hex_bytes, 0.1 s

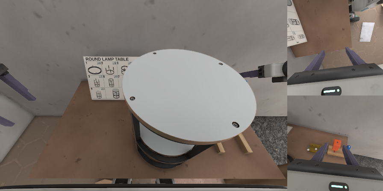R 511 351 427, -1 74 68, 100 -4 6, 64. L -421 311 200, 0 100 0, -4 0 -100, 90. Base. Head 0 50. Camera 1243, 0 77 64, 100 0 0

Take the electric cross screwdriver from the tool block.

77B82A8CA7F082083D7FE8008008008008008004C6800800800800800
